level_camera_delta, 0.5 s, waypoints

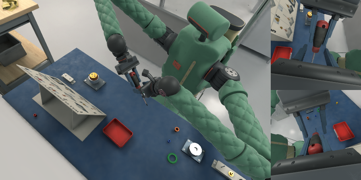R 58 673 507, 49 71 -51, -73 0 -69, 33. L 81 682 482, -46 75 48, 72 0 69, 58. Base. Camera 900, 7 82 56, 100 -8 0

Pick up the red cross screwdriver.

R466494519510502507467 L531450468500501500500 B500500500
